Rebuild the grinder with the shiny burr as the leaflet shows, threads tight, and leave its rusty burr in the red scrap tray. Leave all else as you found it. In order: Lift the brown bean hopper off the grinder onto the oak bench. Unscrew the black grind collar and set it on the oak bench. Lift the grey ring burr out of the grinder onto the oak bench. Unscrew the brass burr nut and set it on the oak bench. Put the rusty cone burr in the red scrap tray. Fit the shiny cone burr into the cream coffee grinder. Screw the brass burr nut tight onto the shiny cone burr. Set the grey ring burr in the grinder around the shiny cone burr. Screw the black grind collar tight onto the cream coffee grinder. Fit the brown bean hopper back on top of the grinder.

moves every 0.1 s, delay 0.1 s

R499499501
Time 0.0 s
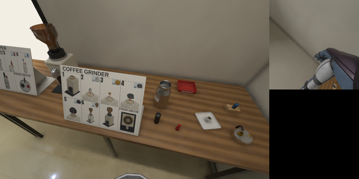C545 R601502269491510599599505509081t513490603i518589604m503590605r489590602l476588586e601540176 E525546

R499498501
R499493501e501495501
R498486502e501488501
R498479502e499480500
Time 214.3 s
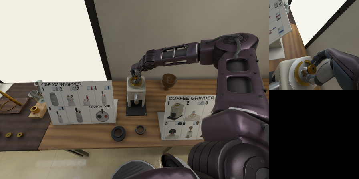C551 R502619366501600500435501576032t513516604i520561605m505561605r491534555l482533549e569547317 E478551

R500498501501467500500e504518499
R500499500500466500500
R500499499500465500500
R499500498500458500500
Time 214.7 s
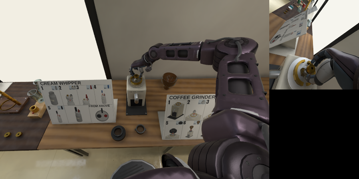C551 R502617367501600500406501534032t513516604i520561605m505561605r491534555l482533550e569552317 E478551

R498500498500450500500
R499500498500444500500
R499500499500441500500e444511517
R499500498500455500500
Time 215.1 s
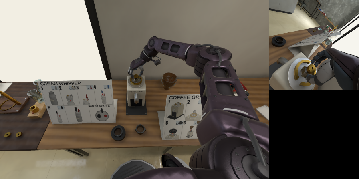C551 R502617366501600500404501473032t513516604i520561605m505561605r491534555l482533550e561559320 E478551

R498499498500478500500
hold
hold
hold
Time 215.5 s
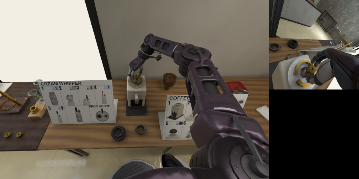C551 R502618366500600500416500446032t513516604i520561605m505561605r491534555l482533550e548561324 E478551

R499499499
Rt500502500i500499500m501499500
Rt500504500i500496500m501496500
hold
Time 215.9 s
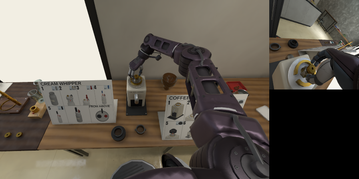C551 R502618366500600500416500446029t513518604i520560605m505560605r491534555l482533550e549561323 E478551

Rt500504500i500496500m500496500
Rt500503500i500496500m500496500
Rt500503500i500496500m500496500
Rt500503500i500496500m500496500
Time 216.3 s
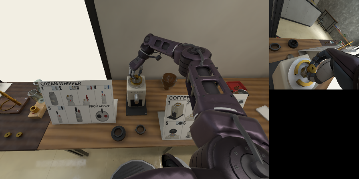C551 R502618366500600500416500446020t513522604i520555605m506555605r491534555l482533550e549561324 E478551

Rt500503500i500496500m500501500
Rt500501500i500499500m500499500
Rt501511497i499496498m499495498r500500499l501500499
Rt501518494i498492497m499491497r500500498l501500498
R500500499500515500500t501516495
R499499499501536500500t501516495i499491498m500492497r500500498l501500498e540491490
R500499499501551500500t501517494i499491497m500491496r500500498l501500498
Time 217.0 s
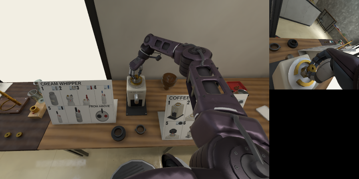C551 R502618366501600500412501452016t513525604i520554605m505554605r491534553l482533548e551561323 E478551

R500499499501556500500t501520493i499489497m500490496r500500498e545481484
R500499499500552501500t501522492i498488496m499489495r500500498l500500498
R499499499501544501500m499488495r500500498l500500498
R499499500501539501500t502522491r500500498
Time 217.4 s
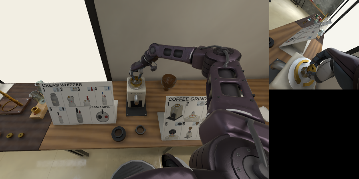C551 R502621366501600500404501527015t513525604i520553605m505554605r492534551l482533546e569556317 E478551

R499499500500536501500r500501498l500501498e501474498
R499499499499534501500e499485499
R499499499500533500500e502502498
R499499499500536500500r500501498l500501499e502514500
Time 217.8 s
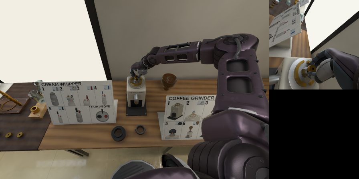C551 R502618366501600500424501564015t512525604i520552605m505553605r492535549l482534544e569547317 E478551

R500499500500545500500
R500499500501553500500
R499499500501557500500e472504513
R499500500501557501500e461496515
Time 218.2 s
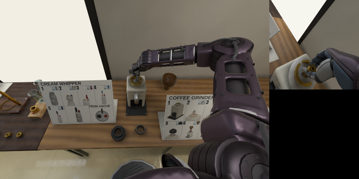C551 R502618366501600500481501598015t512525604i520552605m505554605r492535547l482535543e564552319 E478551

R499500499500557500500e451483515
R500500499500557500500e442475512
R500500499500557499500e437471507
R501500499500557499500e434473501
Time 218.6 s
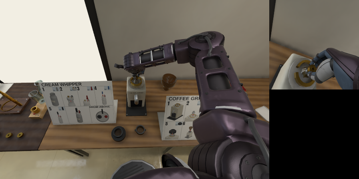C551 R502619366500600500547500588015t512525604i520552605m505553605r492535547l482535543e549547324 E478551

R501500499499558499500e433479497
R501499499500551500500e442489494
R500499499501531500500
hold
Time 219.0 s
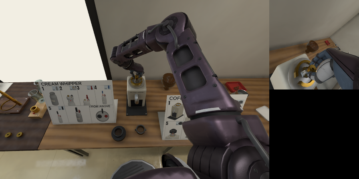C551 R503618366500600500597500526015t512525604i520552605m505553605r492535547l482535543e522538323 E478551

R500499498500502500500
hold
Rt503521493i498491497m500490496r500501500
R500500499500499500500t501510498i499496499m500495499
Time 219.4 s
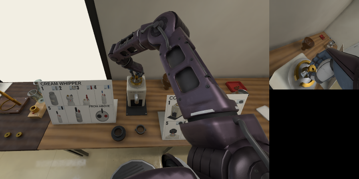C551 R502618366500600500598500521015t512525604i520552605m505553605r492535547l482535543e521538322 E478551

R500500499500498500500t500499500i500501500m500501500r500499500
R500500498500492500500t500498500i500502500m500503500r500499500
R499500498500485500500t500496500i500504500m500505500e504490499
R500499499500470500500t500494500i500508500m500507500r500500501l500499502
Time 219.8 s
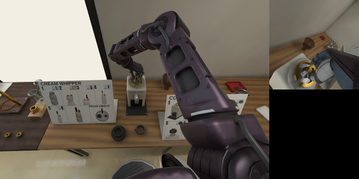C551 R502618366500600500597500526019t512522604i520554605m505555605r492535547l482535543e522537323 E478551

R500499499500454500500t500494500r500499505l500499504e529484499
R500499498499443500500t500497500e551496501
R499499498500440500500e567512502
R498498499500440501500r500500502l501499503e574524499
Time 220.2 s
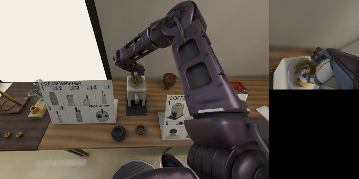C551 R502618366501600499560500580032t512517604i520561605m505562605r492534552l482534546e540534323 E478551

R498499499500440501500r500500502l501499503e573531493
R500499499501440501500e566532487
R501499499501440501500r500500502e554527484
R501499499501446500500l500500501
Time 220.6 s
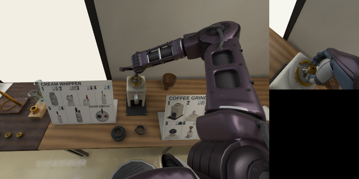C551 R501619366501600499492501600032t512517604i520562605m505562605r492534554l482533549e559544320 E478551

R500499500501456500500
R499499501500463501500r500500501
R499499500500466501500e504502498
R500499501501467500500e505515499
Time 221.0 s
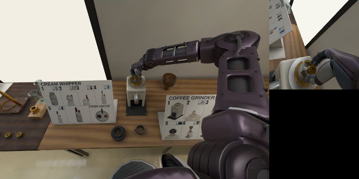C551 R502619366501600499429501571032t512517604i520562605m505562605r492534555l482533550e569546317 E478551

R500499500501466500500
R501500499500466500500
R499500498500460500500
R498499498500453500500
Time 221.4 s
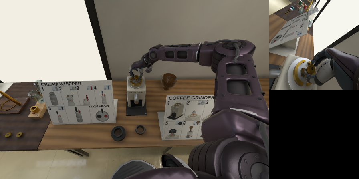C551 R502619367501600500407501538032t512517604i520562605m505562605r492534556l482533550e569553317 E478551

R498499498500446500500
R499500499500441500500
R499500498500450500500e447507515
R498499498500471500500
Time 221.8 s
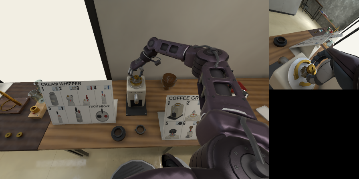C551 R502618366500600500405500469032t512517604i520562605m505562605r492534556l482533550e556561321 E478551

hold
R501499498
hold
Rt500504500i500496500m500496500
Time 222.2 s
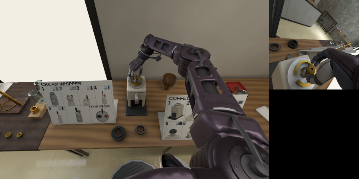C551 R502619366500600500416500446032t512517604i520562605m505562605r492534556l482533550e548562324 E478551

Rm500495500
Rt500504500i500496500
Rt500504500i500496500m500495500
Ri500496500m500495500
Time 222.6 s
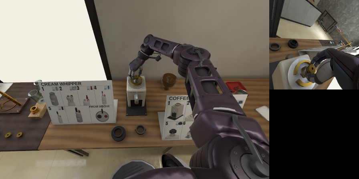C551 R502619366500600500416500446024t512521604i520557605m505557605r492534556l482533550e548562323 E478551

Rt500503500i500496500m500495500
Rt500504500i500496500m500495500
Rt501502500i500499500m500499500
Rt501511497i499495498m500495497r500500498l500500499
Rt502521493i499491497m500491495l500500498
R500499499500502500500t503524491i498488496m500489495r500500497l501500498
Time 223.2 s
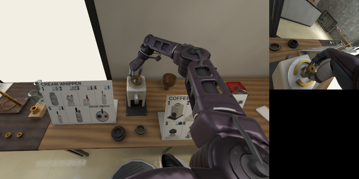C551 R502619366500600500416500446017t512524604i520554605m505552605r492534555l482533550e548562324 E478551

R500499499500519500500t503524491i498487496m500488495l501500498
R500499498501540500500t503523491r500500498l501500498
R500499498501553500500r500500498l500500498e552486485
R500499498500555500500r500500498l500500498
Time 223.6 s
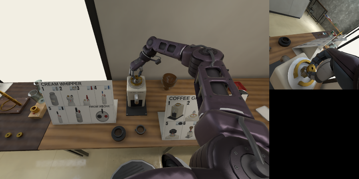C551 R502618366501600501401501487015t512525604i520553605m506552605r492534552l483533547e562559320 E478551

R500499498500550501500
R499499498500543501500t504523491r500500498l500500498e516475492
R499499498500538501500
R499499498500535501500e501478498
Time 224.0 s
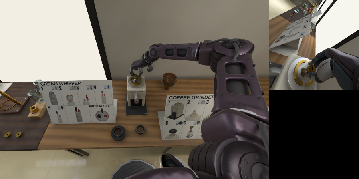C551 R502618366501600500409501542015t512525604i520553605m506552605r492534550l482533545e569552317 E478551

R498499497500534500500r499501498l500501499e502493498
R498499497500533500500e504509499
R499499498500538500500
R499499499501547500500
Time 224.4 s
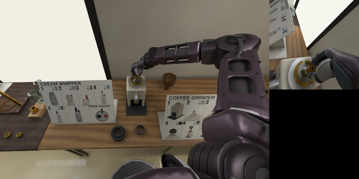C551 R502619366500600499443501582015t511525604i520553605m506552605r491535548l482534543e569550316 E478551

R498499499501554500500
R498499499501557500500t506523491m498487494r500501499l500501499e469505513
R498500499500557500500e459495515
R498500499500557499500e448482515
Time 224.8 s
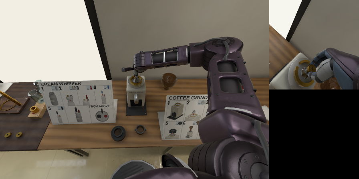C551 R502617366499600500514500599015t511525604i520553605m504551605r491535547l482535543e559549321 E478551

R498500499499557499500m500489495r500501500e440473512
R498500499500558499500e434471507
R499500499500558499500e432475500
R500500499500557499500e433482496
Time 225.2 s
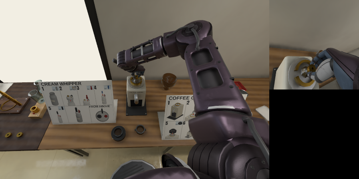C551 R502618366500600500579500561015t512525604i520553605m504551605r491536547l482535543e535540324 E478551

R499499500500547499500e445492494
R498499500500528499500
hold
hold
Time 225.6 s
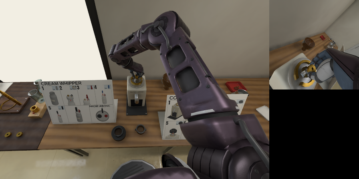C551 R502618366501600501598499522015t512525604i520553605m504551605r491536547l482535543e521538323 E478551

hold
R499500500499499500500t503514496i499493498m500494498
R499500500499497500500t500501500i500499500m500499500
R499500500500491500500t500498500i500502500m500502500
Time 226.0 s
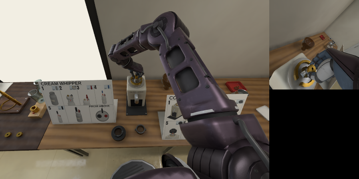C551 R502618366500600500597499523016t511524604i520553605m504552605r491536547l482535543e521538323 E478551

R499500499500482500500t500496500i500504500m500504500e506489498
R499500499499465500500t501493500i500508500m500509500r500500501l500500501
R499499498499450500500t501493500m501509500r500498503l500499503e536487500
R499499497499442500500t501496500m501506500r500499503l500498505e557500503
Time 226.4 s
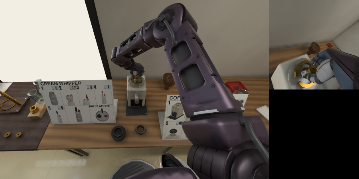C551 R503618366501600500578500562030t512517605i520560606m504560605r492536548l481534544e529532322 E478551

R499499497500440501500t501500500r500499505l500499503e570515502
R499499499500439501500e574527497
R499499499501439501500r500500503l501500501e572533490
R500498500501439500500e562531486
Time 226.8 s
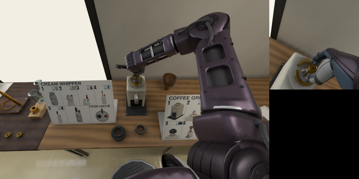C551 R502618366500600499517501599032t513517604i520562606m505562605r492535553l481533547e549538322 E478551

R501499500501441500500r500500502l501500501e548524485
R501499500501450500500l500500501
R500500500501459501500l500500501
R500499500500464501500r500499501l500500501
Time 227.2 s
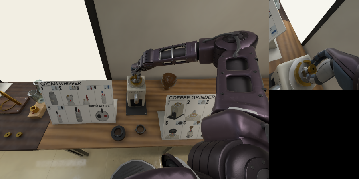C551 R502618366501600500440501580032t513517604i520562606m505562605r492535555l482533548e568546317 E478551

R500499501500466500500l500500501
R500499501501467500500l500500501e505518499
R500500500501467500500
R501500498500465500500
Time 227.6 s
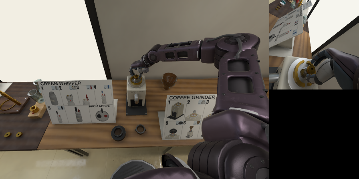C551 R502617366501600500413500550032t513517604i520562606m505562605r492534556l482533549e569547317 E478551

R499499498500458499500
R498499498500450500500
R498500499500444500500
R499500499500442500500e446511516
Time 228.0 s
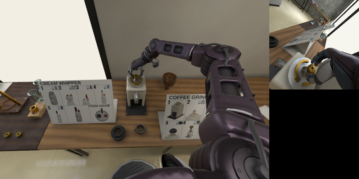C551 R502617366501600500402501483032t513517604i520562606m505562605r492534556l482533549e561559320 E478551

R499500498500456500500
R499499498500478500500
hold
hold
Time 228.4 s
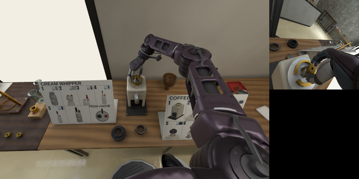C551 R502618366500600500416500446032t513517604i520562606m505562605r492534556l482533549e549562323 E478551

R500499499
hold
Rt500502500i500497500m500497500
Rt500505500i500494500m500495500
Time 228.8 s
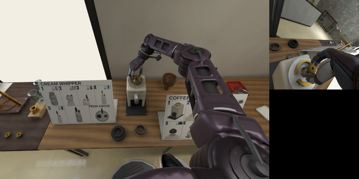C551 R502618366500600500416500446031t513517604i520561606m505561605r492534556l482533549e548561323 E478551

Rm500495500
Rt500505500i500494500m500495500
Rt500504500i500494500m500495500
Rt500504500i500499500m500495500
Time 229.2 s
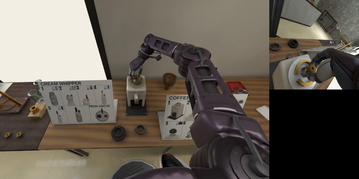C551 R502618366500600500416500446021t513523605i520556606m505556606r492534556l482533549e548561324 E478551

Rt500504500m500500499
Rt500507498i499494498m500496498r500500499
Rt501514495i499489497m500492496r500500498l501500498
Rt501516494i499488496m500490496r500500497
Ri498488497
R500499499500515500500t501516495i498489497r500500498l500500498
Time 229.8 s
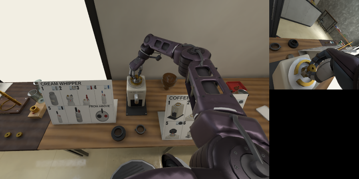C551 R502618366500600500416500446016t513525604i521553605m505554605r492534553l482533548e548561324 E478551

R500499499501536500500r500500498e541490490
R500499499501551500500t502518494i498488496m500491497r500500498l500500498
R500499499501556500500t502521492i497487495m500490496r500500498l500501498
R500499499500552501500t503523491i497486495m499489496r500500498
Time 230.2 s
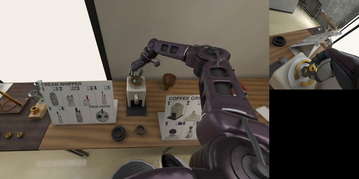C551 R502620367502600500400502502015t513526604i521553606m505553605r492533551l482533545e564558319 E478551

R499499499500545501500r500500498l500501498
R499499499500539501500r500501498e507470495
R499499499501536501500e500471498
R499499498500534501500e501485498
